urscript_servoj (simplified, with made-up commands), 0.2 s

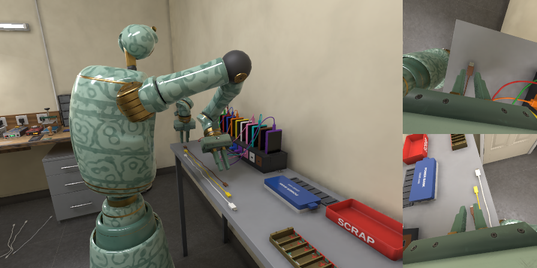R joints 124 23 -137 129 -126 109 -29, 367 -270 70, 0 -67 -74, -100 -1 1, 17. L joints 107 43 -113 134 -133 104 -29, 357 204 45, -1 21 -98, 100 2 0, 21. Torso joints 247. Base. Camera 35 -956 406, 33 91 -26, 93 -35 -4
right: servoj([2.1688, 0.4067, -2.3859, 2.2537, -2.1921, 1.9109, -0.5019])
right: rq_move(215)
left: servoj([1.8623, 0.7572, -1.9676, 2.3459, -2.3204, 1.8067, -0.5145])
left: rq_move(207)
set_torso([0.247])
set_base([0.000, 0.000, 0.0000])

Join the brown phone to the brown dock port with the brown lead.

right: servoj([2.1042, 0.3847, -2.4104, 2.2221, -2.2315, 1.8872, -0.4647])
left: servoj([1.8575, 0.7597, -1.9710, 2.3465, -2.3276, 1.8001, -0.5138])
set_base([0.000, 0.000, -0.0001])
